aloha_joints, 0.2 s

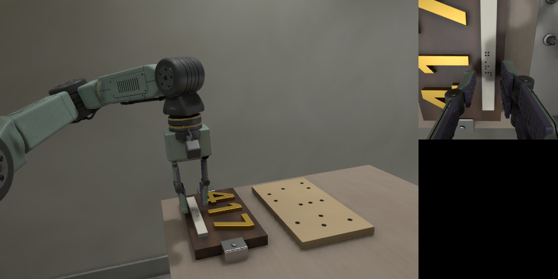R joints -72 98 76 130 75 95 38, 581 36 54, 0 0 -100, -99 12 -1, 30. Torso joints 561. Camera 452 -486 320, 30 92 -26, 94 -33 -8
[-1.256, 1.703, 1.327, 2.265, 1.314, 1.664, 0.658, 0.25, 0.561]

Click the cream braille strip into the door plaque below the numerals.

[-1.286, 1.736, 1.240, 2.301, 1.297, 1.668, 0.638, 0.25, 0.561]
